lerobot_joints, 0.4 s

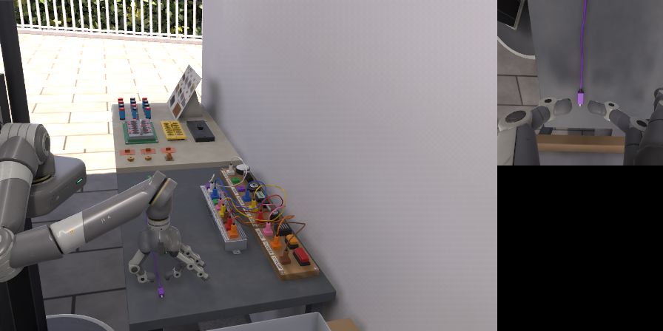R joints 73 112 98 119 126 -137 -113, 511 -109 48, 0 0 -100, 90 45 0, 24, tips 0 -25 158, 30 125 157, 0 22 160, -30 125 157. Torso joints 773. Base. Camera 910 -1108 863, -15 91 -39, 98 19 6
{"j1.pos": 72.9, "j2.pos": 111.9, "j3.pos": 98.2, "j4.pos": 118.7, "j5.pos": 125.7, "j6.pos": -136.7, "j7.pos": -113.1, "grip.pos": 16, "thumb_x.pos": 0.0, "thumb_y.pos": -25.4, "thumb_z.pos": 158.0, "index_x.pos": 30.3, "index_y.pos": 124.6, "index_z.pos": 156.7, "middle_x.pos": 0.0, "middle_y.pos": 22.4, "middle_z.pos": 160.0, "ring_x.pos": -30.3, "ring_y.pos": 124.6, "ring_z.pos": 156.9, "t1.pos": 772.9, "forward.pos": 0.0, "left.pos": 0.0, "turn_left.pos": 0.0}

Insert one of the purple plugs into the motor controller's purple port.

{"j1.pos": 73.8, "j2.pos": 111.4, "j3.pos": 94.0, "j4.pos": 118.4, "j5.pos": 119.1, "j6.pos": -129.4, "j7.pos": -117.6, "grip.pos": 16, "thumb_x.pos": 0.0, "thumb_y.pos": -25.6, "thumb_z.pos": 158.9, "index_x.pos": 30.3, "index_y.pos": 124.3, "index_z.pos": 156.4, "middle_x.pos": 0.0, "middle_y.pos": 22.2, "middle_z.pos": 160.1, "ring_x.pos": -30.3, "ring_y.pos": 124.9, "ring_z.pos": 156.6, "t1.pos": 772.1, "forward.pos": 0.0, "left.pos": 0.0, "turn_left.pos": 0.0}
